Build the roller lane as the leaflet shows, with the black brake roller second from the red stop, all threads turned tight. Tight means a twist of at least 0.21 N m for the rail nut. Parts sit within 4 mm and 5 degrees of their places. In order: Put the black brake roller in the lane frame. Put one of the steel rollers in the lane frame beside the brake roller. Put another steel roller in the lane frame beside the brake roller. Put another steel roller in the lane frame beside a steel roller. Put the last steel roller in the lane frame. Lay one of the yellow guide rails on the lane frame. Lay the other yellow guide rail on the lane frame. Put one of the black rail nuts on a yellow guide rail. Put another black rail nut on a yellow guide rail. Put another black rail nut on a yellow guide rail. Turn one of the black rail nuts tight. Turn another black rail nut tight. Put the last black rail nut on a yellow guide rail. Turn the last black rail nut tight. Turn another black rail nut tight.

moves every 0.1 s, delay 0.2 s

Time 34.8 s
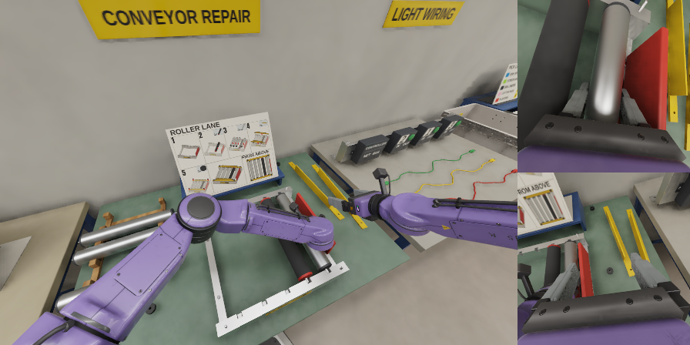C544 R574619344477564573595500530094e615529247 L540662343492580560591482536058e466587303

L500495500
L500485500
L495469500500499501500
L488453500500497501500
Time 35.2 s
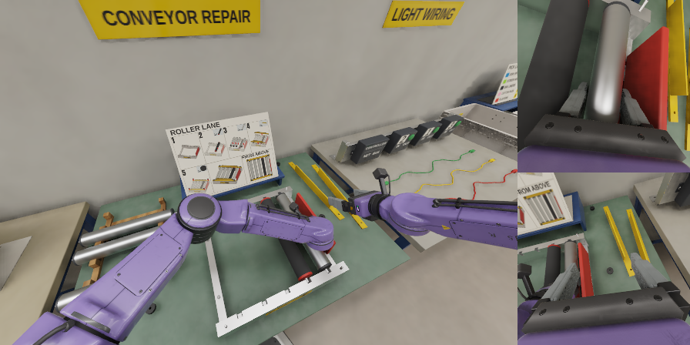C544 R574619344477564573595500530094e615529247 L540662343492580560591482536059e467587304

L471451500500493502500
L450463500501487502500
L431480499501482503500
L422492499501480504500
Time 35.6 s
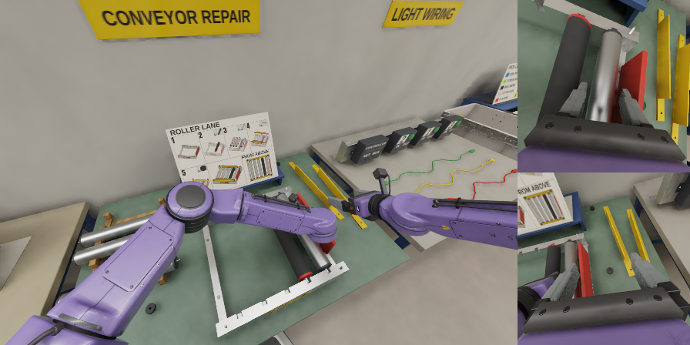C544 R574619344477564573595500530094e615529247 L536648343489579560590483539059e462578306

L419497499501479505500
L419499499500479505500
L419498499500479504500
L419498498500479504500
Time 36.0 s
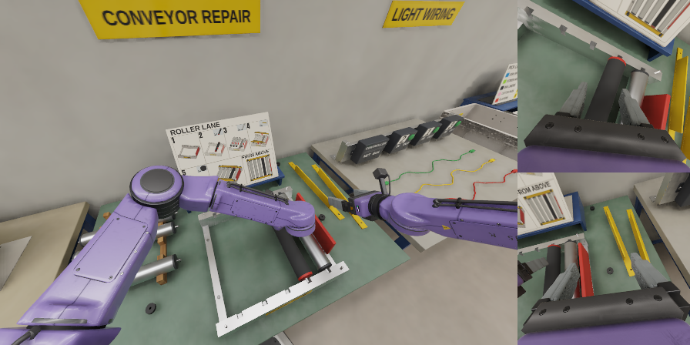C544 R574619344477564573595500530094e615529247 L511643343473578557580485558059e447570309

L419499498500478505500
L419499497500478505500
L419499497499478505500
L419499497499479505500
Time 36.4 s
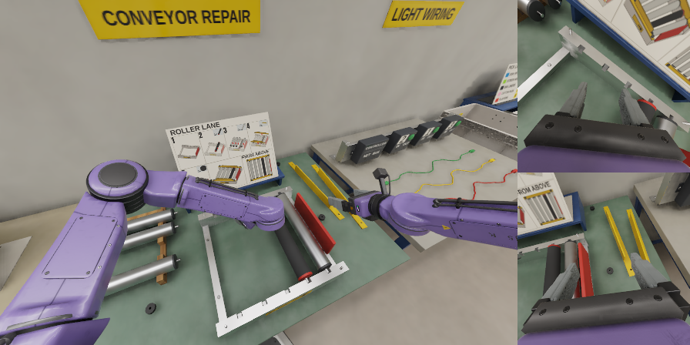C544 R574619344477564573595500530094e615529247 L482642343457576549564488576059e430566308

L420499497499479505500
L420499496499479504500
L420499496499479504500
L421499495499479504500
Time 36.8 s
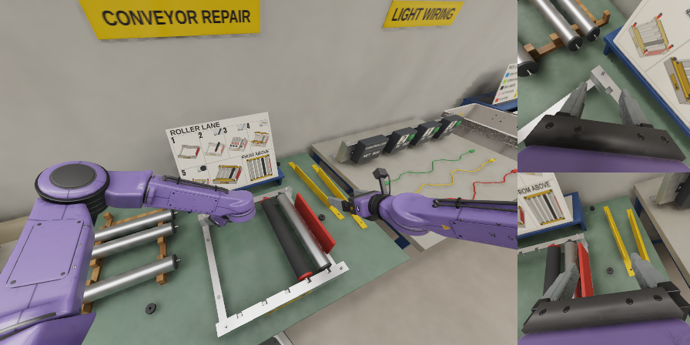C544 R574619344477564573595500530094e615529247 L454641342442574535543491590059e413563303

L421499495498479504500
L421498496498479504500
L421498496497479504500
L422498495498479504500
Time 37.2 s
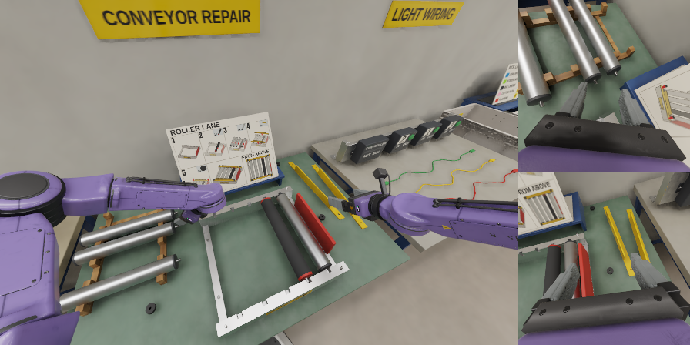C544 R574619344477564573595500530094e615529247 L426641341432571518520494598059e398562295

L422499495497479504500
L422499495497479504500
L423499495497479504500
L425498495498480504500
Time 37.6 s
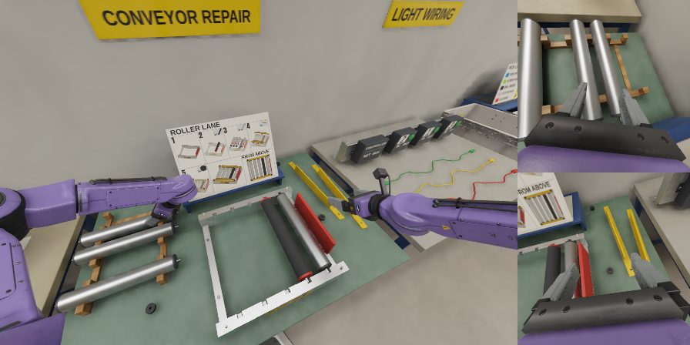C544 R574619344477564573595500530094e615529247 L398640339428569498495497600059e388563286

L434499495498483503500
L449499496498487503500
L467499497499491502500
L484499499
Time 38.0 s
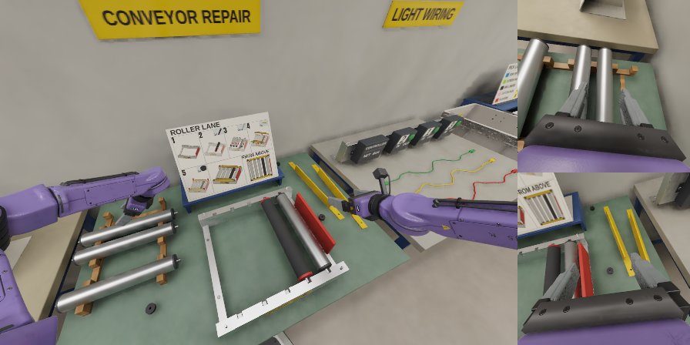C544 R574619344477564573595500530094e615529247 L372640338428566478471499596059e383565281

hold
hold
hold
hold
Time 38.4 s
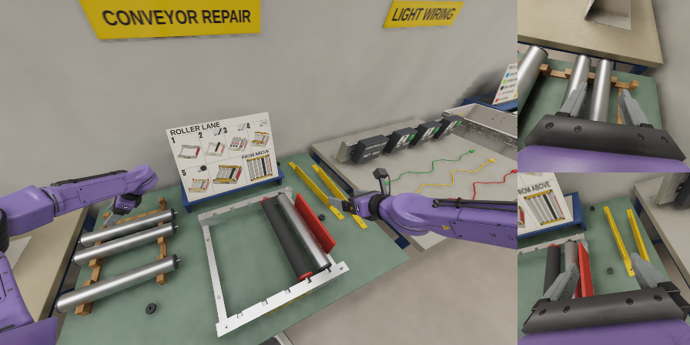C544 R574619344477564573595500530094e615529247 L364640337429564472463500593059e383566281

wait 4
L500500501
hold
hold
hold
L501504500501500498500
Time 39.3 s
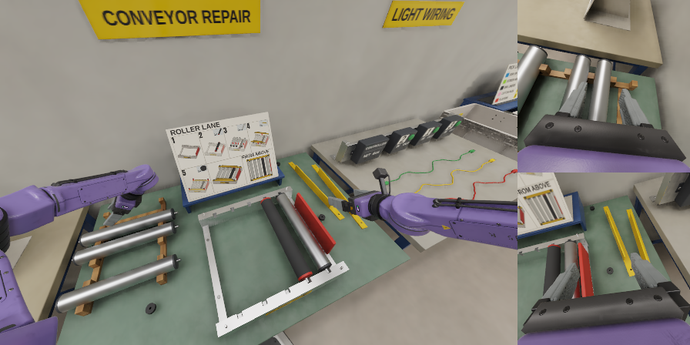C544 R574619344477564573595500530094e615529247 L364640337429564472463500593059e383566281

L501509500502500494500
L502518501504500489500
L502525501505500486500
L502531501506500485500
L502534501505500487500
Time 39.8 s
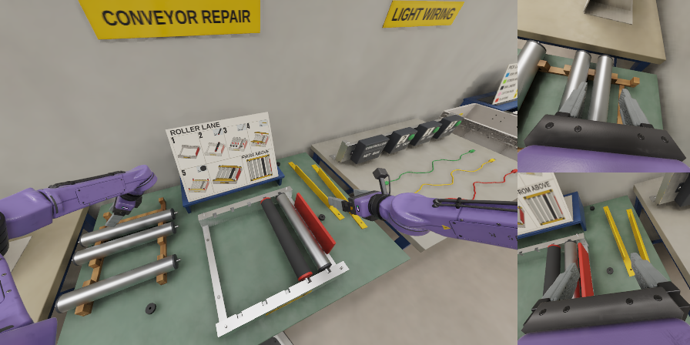C544 R574619344477564573595500530094e615529247 L364643338433569473463500593059e381567280

L501534500504500492500
L501533500
L501532500
L501530500
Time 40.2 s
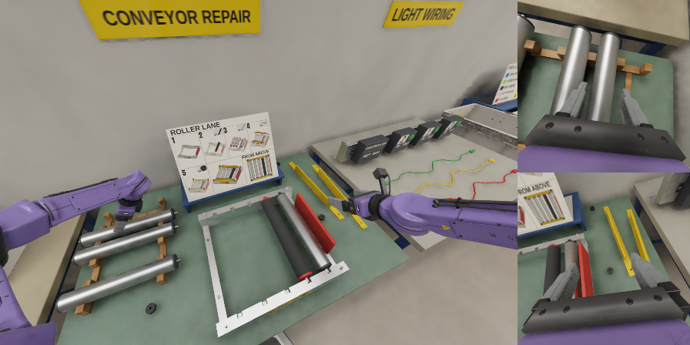C544 R574619344477564573595500530094e615529247 L365654338445580478463500593059e379573277

L500523500
L500516500
L500508500
L500504500
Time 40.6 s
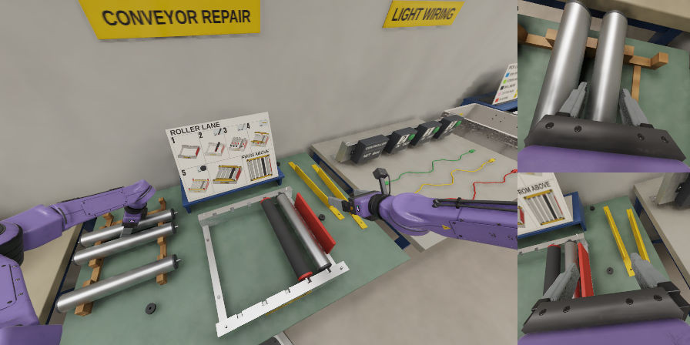C544 R574619344477564573595500530094e615529247 L365666338445581478463500593059e381577280

hold
hold
hold
L500500500500500500474
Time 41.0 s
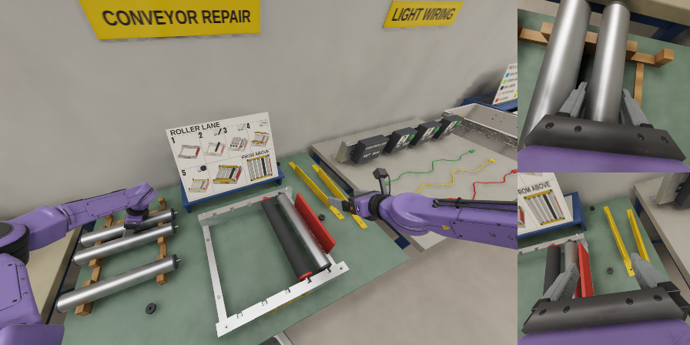C544 R574619344477564573595500530094e615529247 L365667338445581479463500593059e381578280

hold
hold
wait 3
L500491500
L501480500
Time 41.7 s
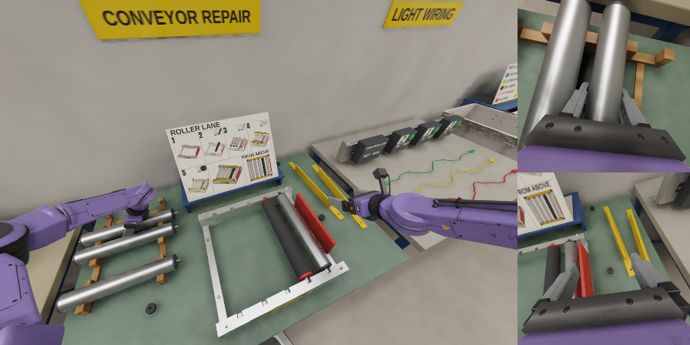C544 R574619344477564573595500530094e615529247 L365667338445581478463500593054e381578280

L505461499500502500500
L515450495500504499500
L532454489501510500500
L548469484501515500500
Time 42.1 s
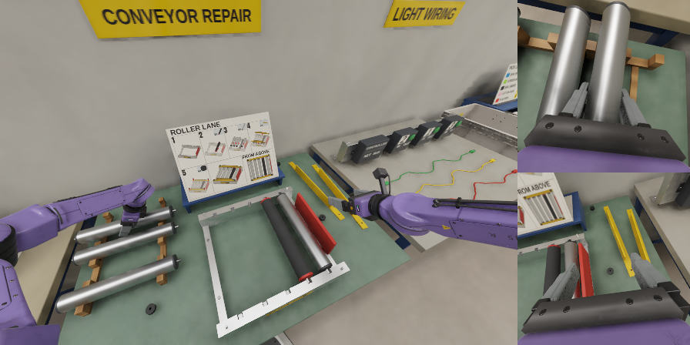C544 R574619344477564573595500530094e616528247 L366660337445581479465500594054e380575278

L558485480501519500500
L561494479501520500500
L563497478501520499500
L564498478501520499500
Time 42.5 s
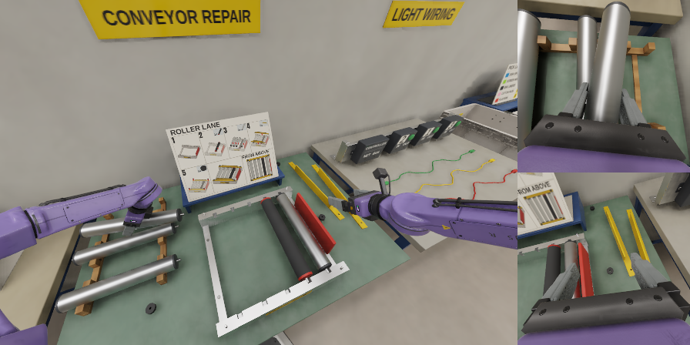C544 R574619344477564573595500530094e615529247 L382650332442581491483498599054e376570271

L564498478501521499500
L564498477501521499500
L564498477500521499500
L565498478500521499500
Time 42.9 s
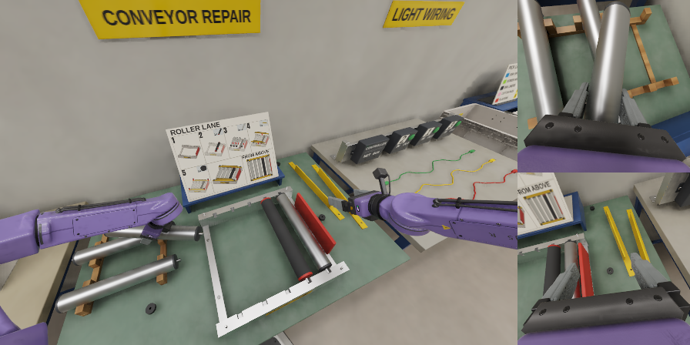C544 R574619344477564573595500530094e615529247 L404650325442581508509497600054e377568272

L565498478501521499500
L566499478501522499500
L567498480501522498500
L567499484500522498500
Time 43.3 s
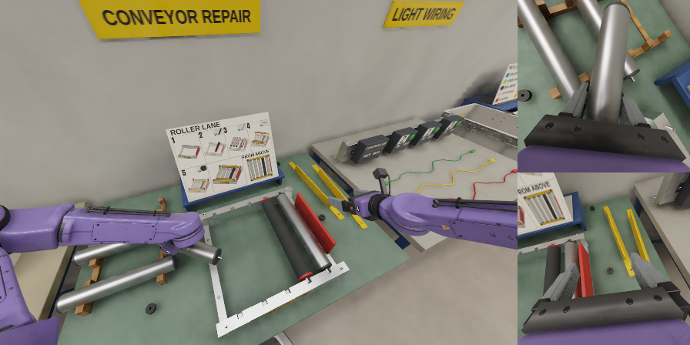C544 R574619344477564573595500530094e615528247 L427650317446581523534496594054e384566282

L569498490500522498500
L570499496500522498500
L571499503500522498500
L570499509500521498500
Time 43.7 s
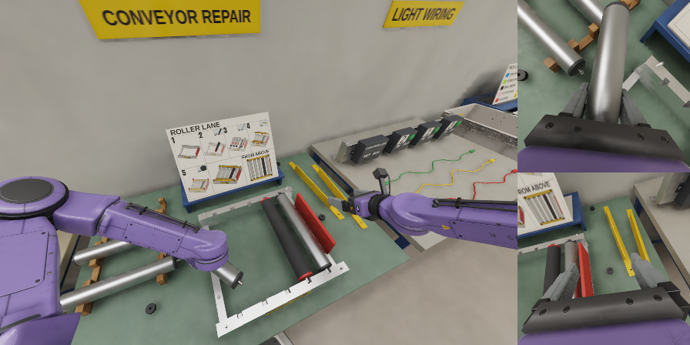C544 R574619344477564573595500530094e615528247 L450650312455581537558495582054e399565296

L569498515501521498500
L568498519501520498500
L568498523501520498500
L566498524500520498500
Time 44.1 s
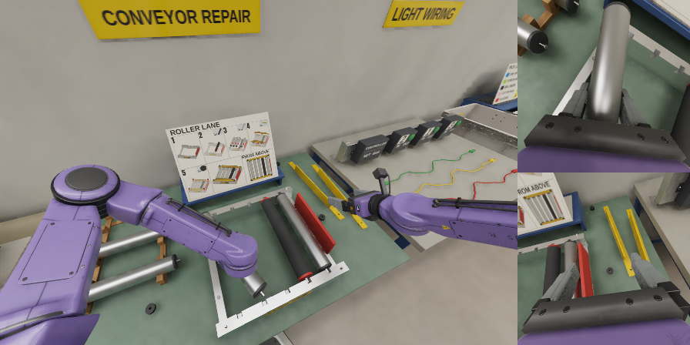C544 R574619344477564573595500530094e615528247 L474650316467581548576494564054e417567305

L563499523500519498500
L556500520500517498500
L540503514501512498500
L523506507
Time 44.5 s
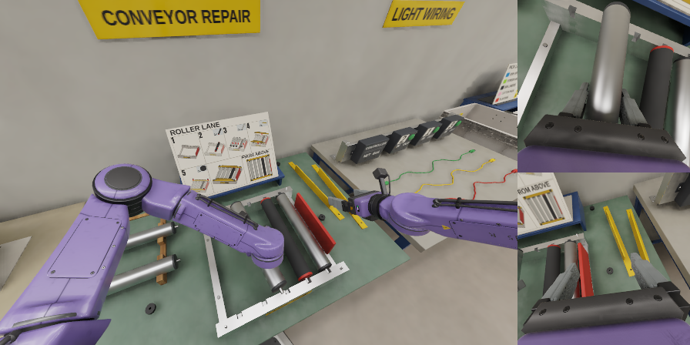C544 R574619344477564573595500530094e615528247 L497650325480582554589493545054e431569308

L509505502500503499500
L503502500
hold
hold
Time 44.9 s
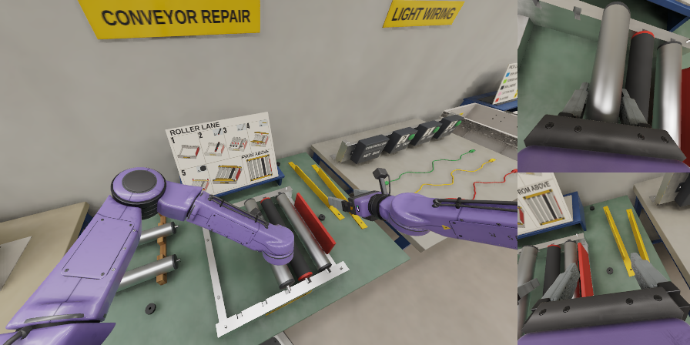C544 R574619344477564573595500530094e615529247 L505653328485582556593491537054e438572309

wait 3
L500500499
L500502499
L500507499
L500510499499500500500
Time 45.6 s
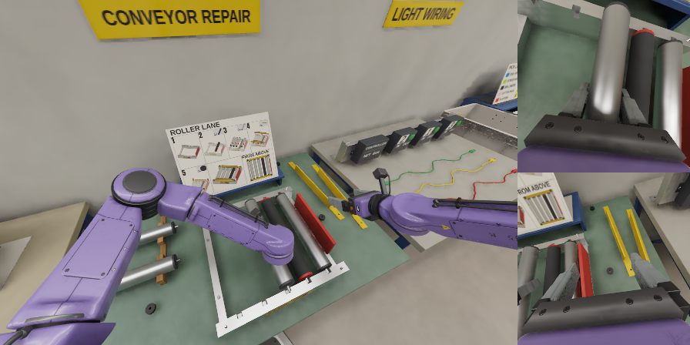C544 R574619344477564573595500530094e615529247 L505653328486582556593491537054e438573309

L499512500
L499511501
L499511500501500500500
L500509500502500500500
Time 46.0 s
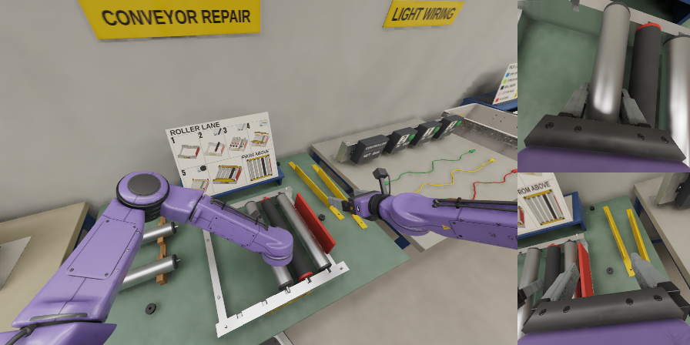C544 R574619344477564573595500530094e615529247 L505658328485582555593492537054e438575309

L500507499502500500500
L500504499
L500501499501500500500
hold
